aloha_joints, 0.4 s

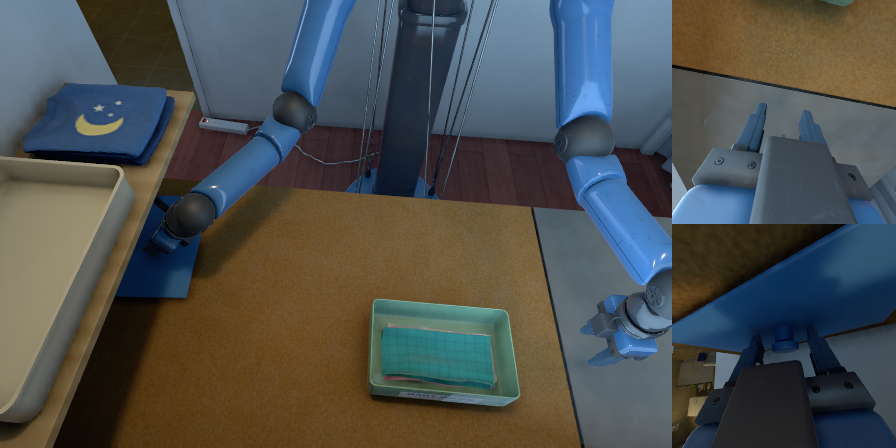R joints 29 27 68 -39 -84 -104, 496 -600 34, -16 -62 -76, 97 -25 0, 63. L joints 9 46 54 0 -100 -98, 680 308 96, 1 0 -100, -100 -1 -1, 48. Torso joints 661. Base. Camera 969 -162 862, -55 -4 -83, -9 100 2
[0.155, 0.802, 0.942, 0.005, -1.740, -1.717, 0.52, 0.498, 0.463, 1.179, -0.681, -1.470, -1.807, 0.67, 0.661, 0.000, 0.000, 0.000]

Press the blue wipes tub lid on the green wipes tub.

[0.155, 0.802, 0.943, 0.005, -1.740, -1.717, 0.52, 0.497, 0.463, 1.177, -0.682, -1.471, -1.806, 0.24, 0.661, 0.000, 0.000, 0.000]
